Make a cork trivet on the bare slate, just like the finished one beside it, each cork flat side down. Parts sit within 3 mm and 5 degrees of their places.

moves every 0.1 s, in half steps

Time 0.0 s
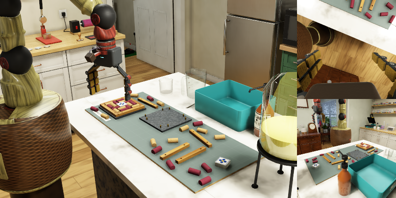C524 R459622543500600500584500446132e384502594

R497498500
B500496500
B499487500
B498477500
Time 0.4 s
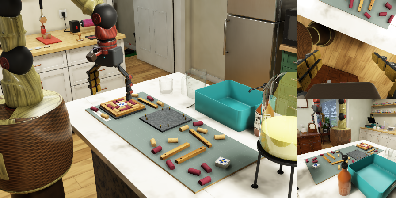C524 R461622541500600500584500446132e386503592

R504500496 B497470500
B497469500
B497474499
B498484499
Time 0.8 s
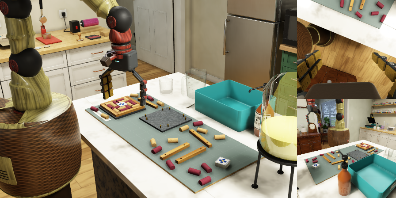C524 R473623532499600501584501446132e396503584

hold
hold
hold
hold
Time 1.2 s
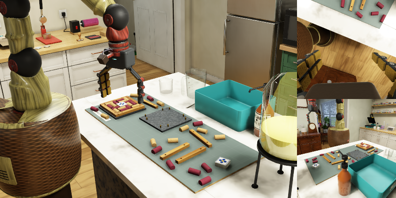C524 R470621534500600500584500446132e395502584

hold
hold
hold
hold
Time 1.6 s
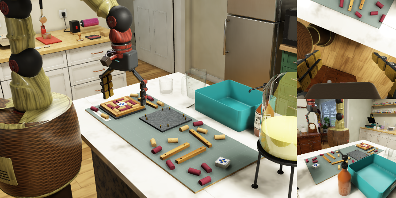C524 R472622532499600500584501446132e397503583

hold
R496496501
R501500501500500500460
R504504501500500500460
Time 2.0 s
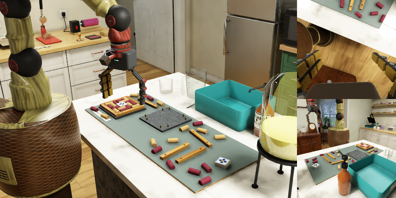C524 R472622533500600500584500446132e396503584

R514512509500502500460
R527524519500506500500
R545540529500508500460
R561554539500510500460
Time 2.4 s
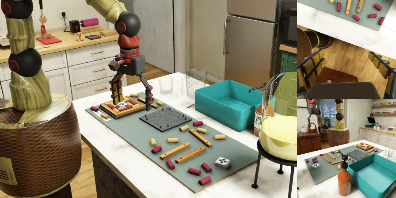C524 R480630537499600500581501442113e402505582

R570566546499512499460
R579570549500514497460
R580572550500514497460
R577574550500514497460
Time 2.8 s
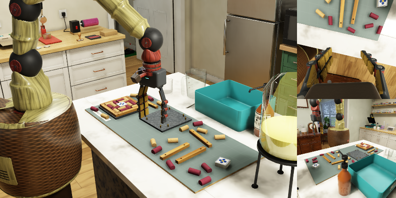C524 R498646548499600500575501433076e419513580

R577574550500514497460
R579572549500512497460
R579572549500512497500
R579572549501514496500
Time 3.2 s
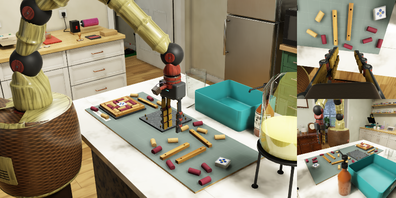C524 R515663558499600500567501426040e437525581

R575572544501514496500
R568572540500512497500
R555570533500510497500
R539568523500508497500
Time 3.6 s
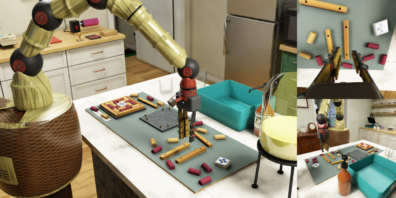C524 R530679567499600500561500421032e451540584

R523558514
R508544506
R500526500
R497512500
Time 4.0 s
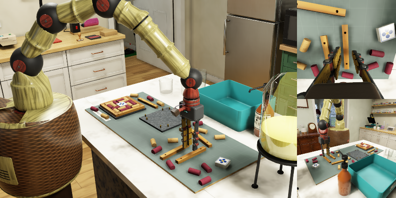C524 R532689568499600500560500420032e457547584

R497504500
hold
hold
hold
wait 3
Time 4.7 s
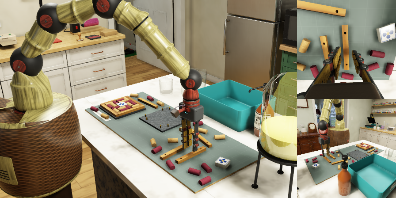C524 R532689568500600500560500420032e457548584

R494492497
hold
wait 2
R497496500
hold
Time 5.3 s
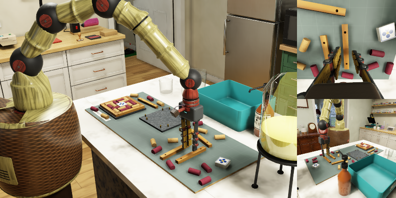C524 R532689568500600500560500420032e457548584

R497502503
R499512504
R499524504
R499532501
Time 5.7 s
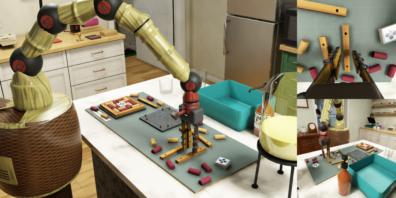C524 R532693569500600500560500420032e458550584

R497528500
R497520500501500499481
R497510500
R496502499
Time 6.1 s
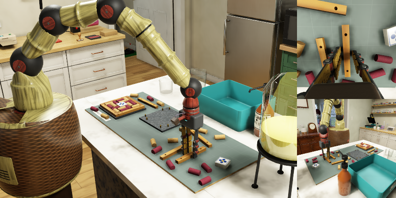C524 R532698569500600500560500420032e460553583

hold
R497496500
hold
hold
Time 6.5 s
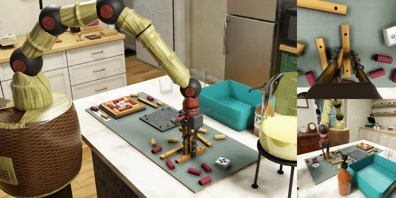C524 R532698569500600500560500420018e460553583

hold
hold
R497486500
R497474500
R497462503
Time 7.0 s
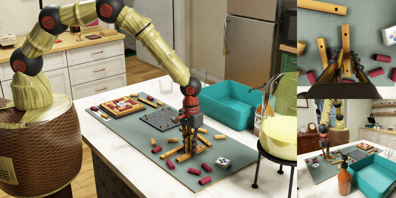C524 R532695569500600500560500420017e459552583

R496456507
R493460524
R491470545
R487484578500502503500
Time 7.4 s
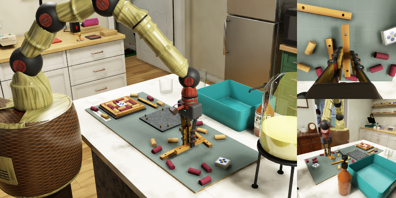C524 R531688574500600500560500420017e456546587

R487492603
R482496621
R482496630501500499500
R479496633
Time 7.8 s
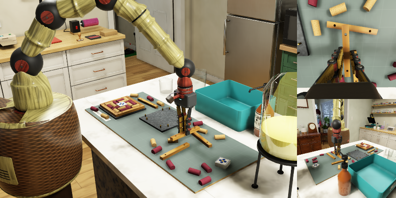C524 R529687600500600499559500419017e455543601

R478496631503502500500
R481496629
R482496619
R485500596
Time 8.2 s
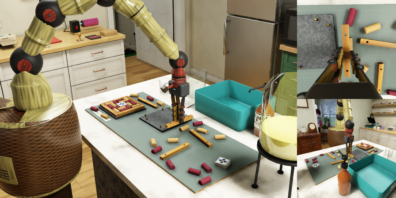C524 R525688628500600500558500419017e453543616

R490502572
R493506544
R494506520
R496506504
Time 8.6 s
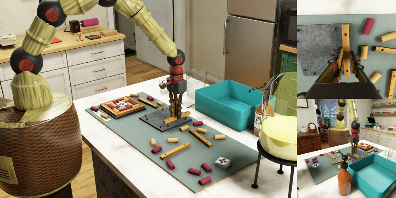C524 R524689639499600500558500419017e453544622

R497502500
hold
hold
R497498500
R496502499499502499500
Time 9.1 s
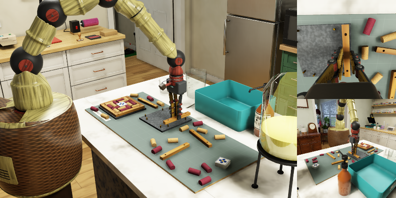C524 R524690639500600501558501419017e454545622

R496506496
R496506496
R496504499
R497504500
